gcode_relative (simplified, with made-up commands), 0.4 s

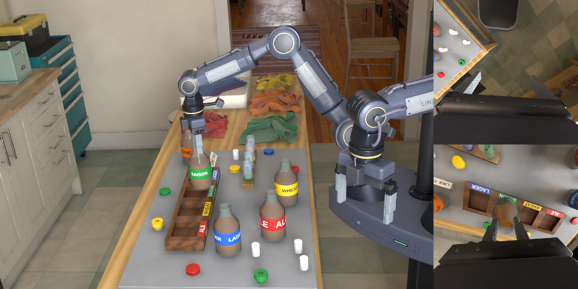R 362 -582 1075, 0 1 -100, 38 92 1, 35. L 430 119 1189, 0 0 -100, 0 100 0, 110. Base. Camera 1246 708 1829, -54 -72 -43, -77 63 -9

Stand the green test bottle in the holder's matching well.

T1 G91 G1 X11.2 Y-12.6 Z-7.4 A0.0 B0.0 C0.0 S21.8
T2 G91 G1 X-0.3 Y0.3 Z0.1
